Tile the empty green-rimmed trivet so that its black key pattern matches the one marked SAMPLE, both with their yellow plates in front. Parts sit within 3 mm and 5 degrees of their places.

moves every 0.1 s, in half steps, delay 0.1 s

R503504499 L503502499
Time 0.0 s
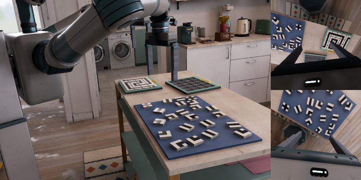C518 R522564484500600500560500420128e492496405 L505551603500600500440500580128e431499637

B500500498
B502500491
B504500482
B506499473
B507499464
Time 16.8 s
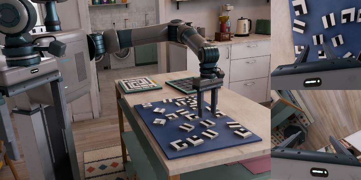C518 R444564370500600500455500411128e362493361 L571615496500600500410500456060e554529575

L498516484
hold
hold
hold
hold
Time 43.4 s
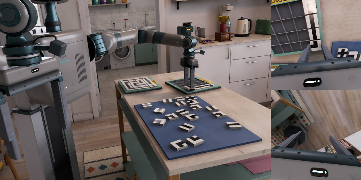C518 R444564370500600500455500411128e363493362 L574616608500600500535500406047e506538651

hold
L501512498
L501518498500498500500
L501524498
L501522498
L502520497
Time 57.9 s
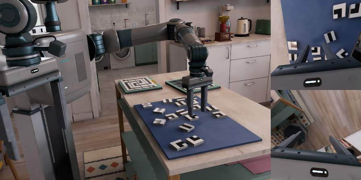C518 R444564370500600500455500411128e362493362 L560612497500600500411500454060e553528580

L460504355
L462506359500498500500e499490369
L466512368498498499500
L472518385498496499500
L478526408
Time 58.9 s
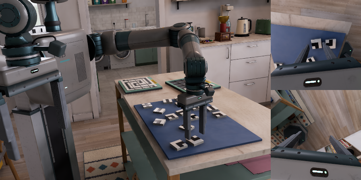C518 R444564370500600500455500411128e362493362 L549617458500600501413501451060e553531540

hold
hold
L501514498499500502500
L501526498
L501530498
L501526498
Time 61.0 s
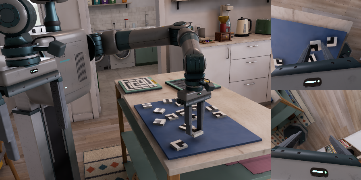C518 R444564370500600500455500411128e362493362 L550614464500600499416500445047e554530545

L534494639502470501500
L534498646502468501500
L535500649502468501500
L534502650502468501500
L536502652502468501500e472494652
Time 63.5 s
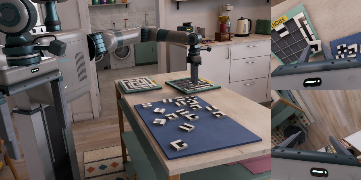C518 R444564370500600500455500411128e363493361 L583611610500600499509499400047e512536648

L532508642503468499500
L531514629503468499500
L525520606503472499500
L521524584501476498500
L515524553501482498500
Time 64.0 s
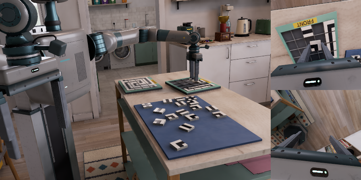C518 R444564370500600500455500411128e363493361 L588613636500600499529499404047e508537650

L510522531
hold
hold
hold
hold
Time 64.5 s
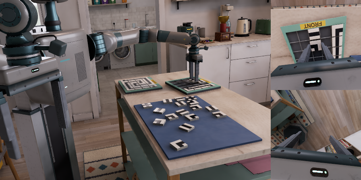C518 R444564370500600500455500411128e363493361 L589616641501600500535499406047e508538650

hold
hold
hold
L501500496
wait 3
L502510501501498503500
L502518501
L502524501
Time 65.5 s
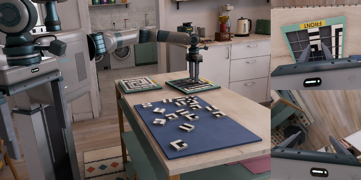C518 R444564370500600500455500411128e363493361 L589616641501600500535499406047e508538650

L503524499
L501520498
L501514498500500500513
hold
L503506499
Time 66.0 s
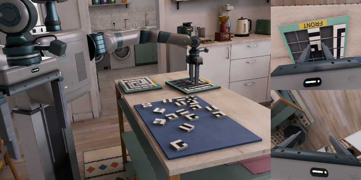C518 R444564370500600500455500411128e363493361 L589620641499600500536500407060e510538649

hold
L503502499
L501488498
L501474496
L493464481500510500500
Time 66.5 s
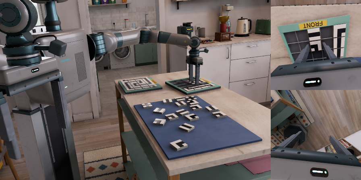C518 R444564370500600500455500411128e363493361 L589620642500600500536500407060e510538649

L485462461500520500500
L474468432502532501500
L462476407502538501500
L453486384500544500500
L444494371500546500500
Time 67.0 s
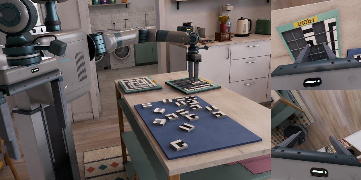C518 R444564370500600500455500411128e363493361 L586613633500600500523500403060e507538651

L441500362499546502500
L439502358499546502500
L439502358499546502500
L439502358499546502500
Re477514502 L439502358499546502500e518490488
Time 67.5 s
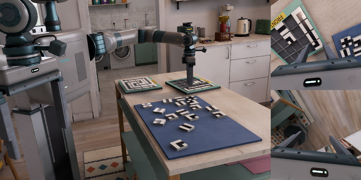C518 R444564370500600500455500411128e363493361 L575612607501600501492501400060e507538651

L439504358499546502500
L438504355499548502500
L437504354499548502500
L437504357498546503500
L439504358498546503500e557476447
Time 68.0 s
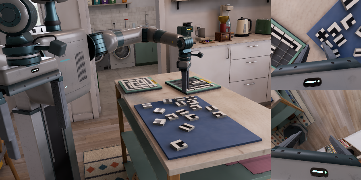C518 R444564370500600500455500411128e363493361 L563612580501600501461502408060e515535645

L439502358499546502500
L438502359499546502500
L438502359499546502500
L439504361499546502500
L439504361499546502500e573478395
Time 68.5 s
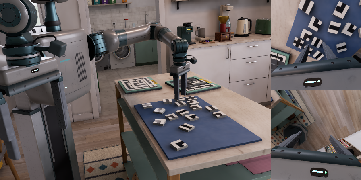C518 R444564370500600500455500411128e363493362 L551612552501600501435501424060e530531630

L439506361499546502500e571478387
L442508367499546502500e565480382
L448516381499546502500e555490385
L458522402499542502500e543496401
L468526423499536502500
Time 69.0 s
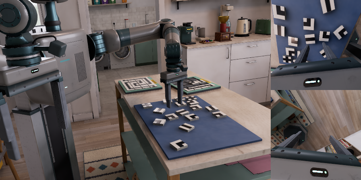C518 R444564370500600500455500411128e363493362 L539613526501600501415501448060e545528606

L480526448497526501500
L490524469497516501500
hold
hold
hold
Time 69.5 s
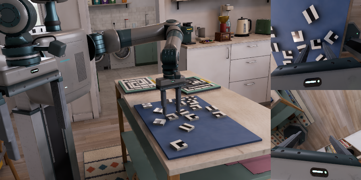C518 R444564370500600500455500411128e362493361 L534617515500600501407500463060e550529594

hold
hold
hold
L502504501
L503504502
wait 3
L502516501502502501500
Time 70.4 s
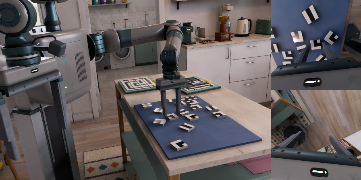C518 R444564370500600500455500411128e362493361 L535617515500600500407500464060e550530594

L503526502
L503530502
L504524501
hold
hold
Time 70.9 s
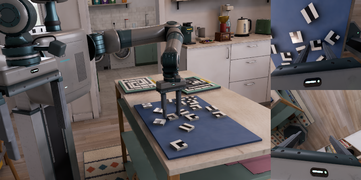C518 R444564370500600500455500411128e362493361 L535621515500600501406500465060e550532594

hold
L502504501500500500460
L502504501500500500460
L502504501500500500460
L503504499499500502490
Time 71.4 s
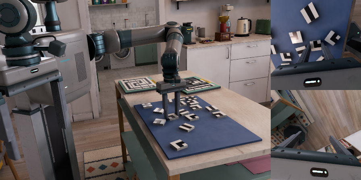C518 R444564370500600500455500411128e362493361 L535621515500600501406500465047e550532594

L503502499499500502490
L503488499500500500490
L503474502
L508462517500490500500
L515460539500478500500
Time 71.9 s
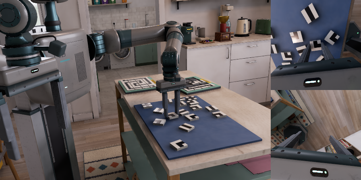C518 R444564370500600500455500411128e362493361 L535619515500600500406500465047e550531594

L528468569500466500500e463478591
L538476598500458500500e447486619
L546486622500454500500e430496641
L548494636502452501500e418506647
L551498643502450501500e407514645
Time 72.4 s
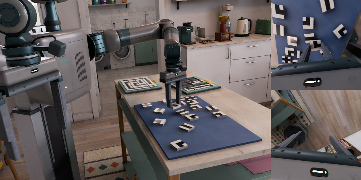C518 R444564370500600500455500411128e362493361 L540613532500600500418500443047e543529610

L553500644502450501500e400518642
L553500647502450501500e394522633
L555500648500450500500
L555502648501450498500
L555502648503450499500
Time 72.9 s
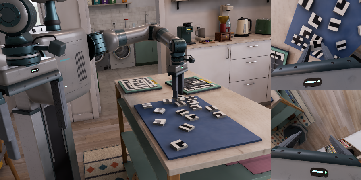C518 R444564370500600500455500411128e362493361 L550612560499600499441499419047e526532635

L553500647503450499500
L553500647502450501500
L552500648502450501500
L552500648501450498500
L552502648503450499500e422522549
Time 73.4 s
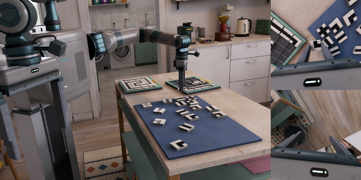C518 R444564370500600500455500411128e363493361 L561612589499600499472499404047e509536649

L555500648503450499500e428522539
L555500648503450499500e440520532
L554500645503450499500e449516526
L552508638503450499500e458512520
L548514626501450498500
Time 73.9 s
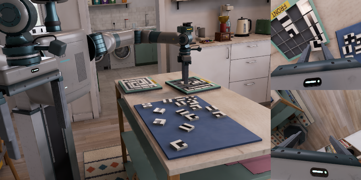C518 R444564370500600500455500411128e363493362 L570611618499600499506499400047e499540655

L539522603501454498500
L530526581503460499500
L520524552503472499500
L514520529503482499500
L508514513
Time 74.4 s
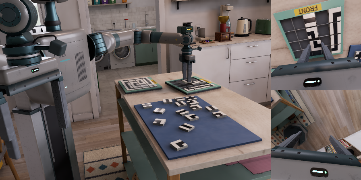C518 R444564370500600500455500411128e363493361 L577615636499600499533500405047e498540656

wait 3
L503502499
hold
L504506498
L502514497
L502520497
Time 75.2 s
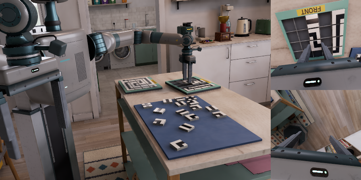C518 R444564370500600500455500411128e363493361 L577616637500600500535500406047e499540656

L502522497
L501520498
L501518498
L501514498500498500513
hold
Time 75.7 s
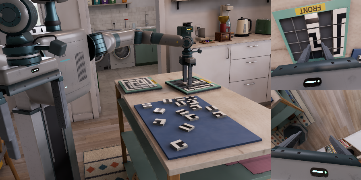C518 R444564370500600500455500411128e363493361 L577620637500600500535500406047e499540655

hold
hold
L501494498
L501480498
L498468489500502500500
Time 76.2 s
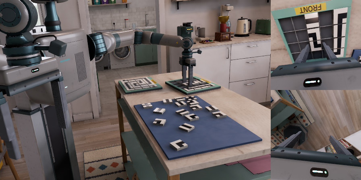C518 R444564370500600500455500411128e363493361 L577620637500600500536500407060e499540655

L495462472
L485466447500502500500
L476472417500502500500
L469482392500504500500
L462490373
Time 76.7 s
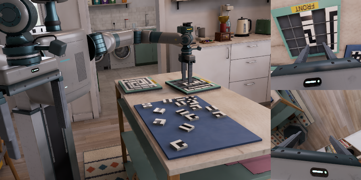C518 R444564370500600500455500411128e363493361 L575613629500600500535500406060e498540656

L460496362500504500500
L456500357
L456502355499504502500
L456504355
L456504355499504502500
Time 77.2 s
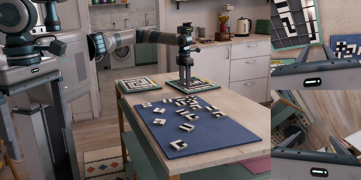C518 R444564370500600500455500411128e363493361 L566612602501600501532501405060e503538654

Re477514502 L456504355e544484470
L454504356499504502500e552478462
L456502357
L456504362499504502500
L460510370499504502500
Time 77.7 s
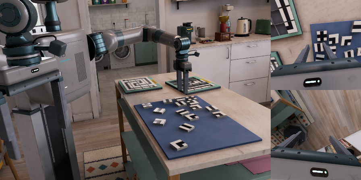C518 R444564370500600500455500411128e363493362 L558612574501600501530501405060e515535645

L465518387
L473524407497504501500
L480528433
L487526458
L493520478
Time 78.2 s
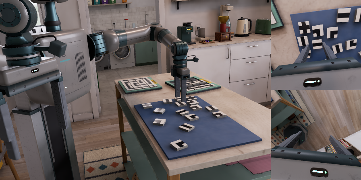C518 R444564370500600500455500411128e363493362 L552616554500600500528500404060e528533632

hold
hold
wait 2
L506506502
L511510505
L511518505
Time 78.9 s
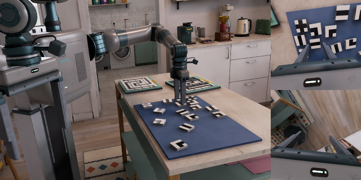C518 R444564370500600500455500411128e363493362 L551617553500600500528500404060e530533631

L508524503
L504524501502502501500
L503520499
L503514499
L501508498500500500500
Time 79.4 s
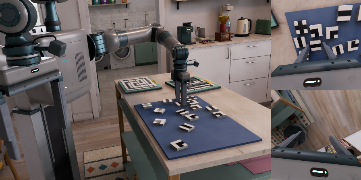C518 R444564370500600500455500411128e363493362 L552621553500600500527500404060e530534630

hold
L501504498500500500460
L503504499500500500460
L503504499500500500460
L503504499500500500490e488494514
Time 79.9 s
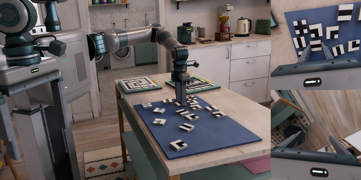C518 R444564370500600500455500411128e363493362 L552621553500600500527500404047e530535630

L503500499500500500490e488492514
L503488499500500500490e486488517
L503474502
L505464518
L508460539500498500500
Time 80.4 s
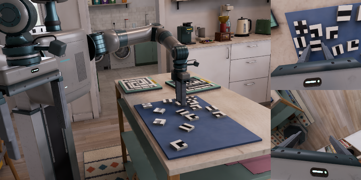C518 R444564370500600500455500411128e363493361 L552620553500600500527500404047e530533630

L514466572
L518474602499496502500
L523484627
L526492640502496501500
L528496649502496501500
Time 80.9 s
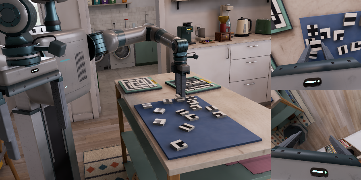C518 R444564370500600500455500411128e363493361 L554613567500600499529499404047e520534641

L527498653503496499500
L527500653502496501500
L526498655503494499500e395530560
L529498654e401532551
L527498653501496498500
